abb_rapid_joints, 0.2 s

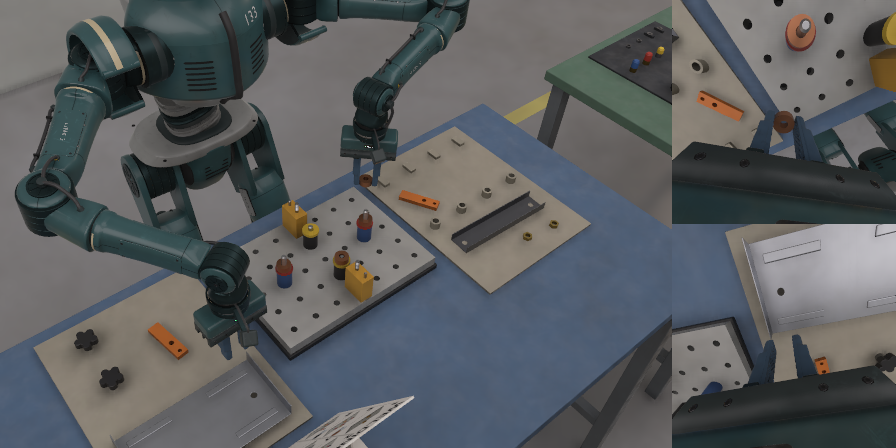R joints 82 44 -89 79 -95 85 34, 538 -274 935, 0 0 -100, 2 -100 0, 24. L joints 92 48 -101 123 86 -81 32, 364 165 953, 0 -1 -100, -69 -73 1, 27. Torso joints 429. Base. Camera 1176 -602 1971, -53 45 -72, 63 78 3
T_ROB_R: MoveAbsJ [82.0,44.3,-88.7,79.4,-94.5,84.9,33.9], vmax, fine, tool0;
T_ROB_R: g_MoveTo 24.1;
T_ROB_L: MoveAbsJ [92.1,48.5,-101.2,123.5,86.1,-80.9,31.7], vmax, fine, tool0;
T_ROB_L: g_MoveTo 26.8;
Set_torso [429.1];
Set_base [0.0,0.0,0.0];

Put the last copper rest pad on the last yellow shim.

T_ROB_R: MoveAbsJ [80.9,45.6,-89.1,76.9,-95.1,83.4,31.4], vmax, fine, tool0;
T_ROB_R: g_MoveTo 20.2;
T_ROB_L: MoveAbsJ [92.8,37.5,-99.6,118.5,88.5,-81.7,43.0], vmax, fine, tool0;
T_ROB_L: g_MoveTo 0.1;
Set_base [-0.1,-0.1,0.0];
